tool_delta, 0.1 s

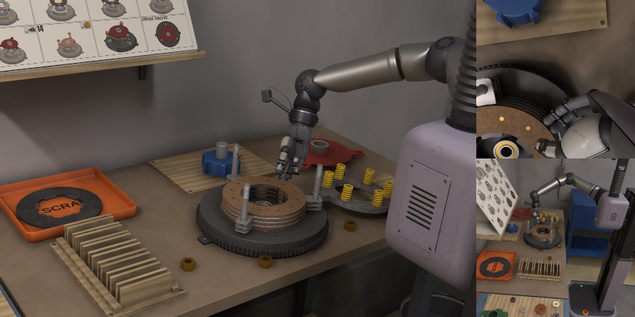R 136 595 1250, -35 50 -79, 20 86 46, 17, tips 13 25 104, 20 54 105, 5 54 105, -8 34 55. Base. Camera 676, 3 41 91, 100 -8 0

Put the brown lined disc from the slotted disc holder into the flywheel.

R500502496500500500499t500499500i500500500m500499500r500500500 B500500500
